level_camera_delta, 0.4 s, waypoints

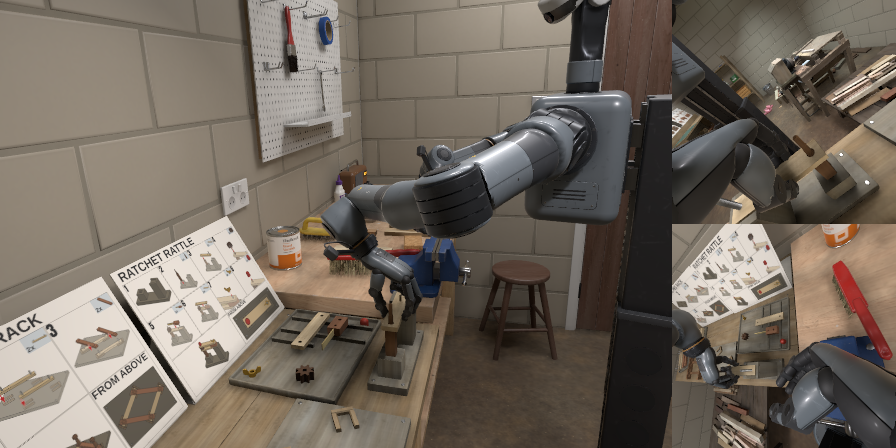R 223 328 1123, 12 29 -95, -67 73 14, 23, tips 17 27 123, 25 67 125, 6 67 124, -14 67 121. L 100 446 861, 5 100 -2, -94 6 33, 26, tips 17 -25 123, 25 -68 125, 6 -68 124, -14 -43 56. Base. Camera 538, -1 28 96, 100 5 0

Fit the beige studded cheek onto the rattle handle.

R500500500500500500501t500501500i500500500m500500500r500501500 L500501500500500500505t500503500i500497500m500497500r500500500 B500500500
